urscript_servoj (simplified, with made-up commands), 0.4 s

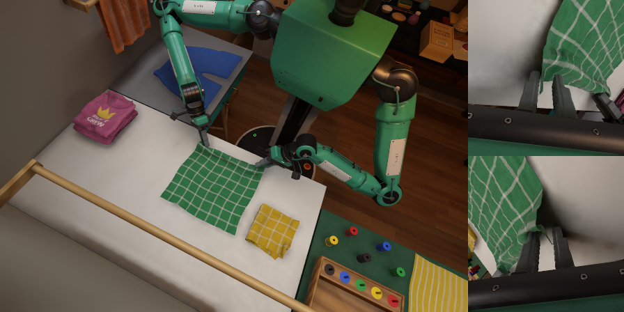R joints 45 76 -76 128 -112 34 80, 439 -237 804, 31 56 -77, -37 -68 -64, 18. L joints 24 33 -60 134 26 -74 111, 394 7 807, 36 -52 -77, 46 -62 64, 18. Torso joints 598. Base. Camera 866 102 1664, -45 -21 -87, -56 83 9
right: servoj([0.7853, 1.3200, -1.3275, 2.2421, -1.9533, 0.6016, 1.4044])
right: rq_move(214)
left: servoj([0.4177, 0.5769, -1.0544, 2.3428, 0.4598, -1.2935, 1.9434])
left: rq_move(214)
set_torso([0.598])
set_base([0.000, 0.000, 0.0000])

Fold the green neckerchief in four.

right: servoj([0.7810, 1.3412, -1.3256, 2.2598, -1.9504, 0.5961, 1.4027])
left: servoj([0.4086, 0.5808, -1.0594, 2.3646, 0.4376, -1.3057, 1.9483])
set_base([0.000, 0.000, 0.0001])
